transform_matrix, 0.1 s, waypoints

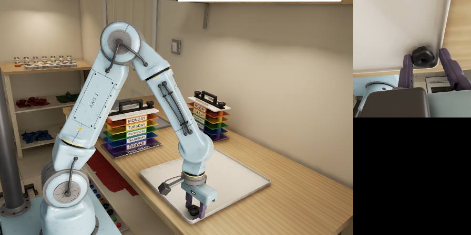R 354 -198 27, -1 0 -100, 10 -99 -1, 41. Base. Camera -80 -673 546, 57 74 -36, 81 -59 6
matrix: 0.995 0.103 -0.006 0.354 0.104 -0.995 0.005 -0.198 -0.006 -0.005 -1.000 0.027; gripper: 0.041
base: 0.000 0.000 0.000

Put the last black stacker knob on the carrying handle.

matrix: 0.995 0.101 -0.005 0.355 0.101 -0.995 0.004 -0.198 -0.005 -0.004 -1.000 0.027; gripper: 0.001
